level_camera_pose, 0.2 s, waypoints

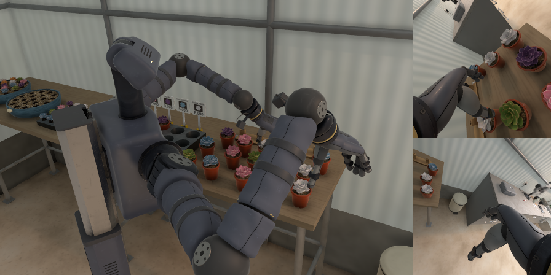R 250 486 668, 0 100 0, 90 0 44, 96, tips 15 -12 123, 21 106 124, 4 106 125, -13 107 122, -28 104 102. L 210 732 1220, 10 96 26, -93 -1 37, 83, tips 15 2 124, 24 -96 126, 6 -96 126, -10 -40 66, -22 -39 59. Base. Camera 875, -3 49 87, 100 6 0
R563621417500600500590500544096t500500500i500500500m500500500r500500500l500500500 L553683555510596526407499537083t500500500i500500500m500500500r500500500l500500500 B500500500

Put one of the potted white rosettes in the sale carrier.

L563683547510596526407500537083m500499500r500500499
